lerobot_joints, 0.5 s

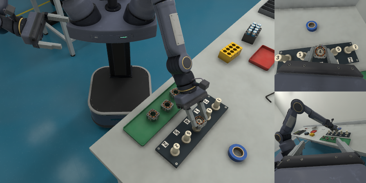R joints 16 25 -6 104 60 85 58, 438 -143 296, 7 99 -14, 97 -10 -22, 110. L joints -15 60 -40 82 128 -8 80, 674 349 72, 57 36 -74, 54 -84 0, 42. Torso joints 524. Camera 1108 115 795, -62 1 -78, 2 100 0
{"right_j1.pos": 15.5, "right_j2.pos": 25.5, "right_j3.pos": -6.2, "right_j4.pos": 104.5, "right_j5.pos": 60.4, "right_j6.pos": 85.4, "right_j7.pos": 58.0, "right_grip.pos": 100, "left_j1.pos": -15.2, "left_j2.pos": 59.7, "left_j3.pos": -40.2, "left_j4.pos": 82.1, "left_j5.pos": 128.3, "left_j6.pos": -7.8, "left_j7.pos": 80.0, "left_grip.pos": 38, "t1.pos": 524.0}

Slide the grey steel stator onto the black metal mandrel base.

{"right_j1.pos": 15.5, "right_j2.pos": 25.5, "right_j3.pos": -6.2, "right_j4.pos": 104.5, "right_j5.pos": 60.4, "right_j6.pos": 85.4, "right_j7.pos": 58.0, "right_grip.pos": 100, "left_j1.pos": -15.7, "left_j2.pos": 62.1, "left_j3.pos": -42.2, "left_j4.pos": 82.0, "left_j5.pos": 128.6, "left_j6.pos": -5.8, "left_j7.pos": 81.9, "left_grip.pos": 29, "t1.pos": 524.0}
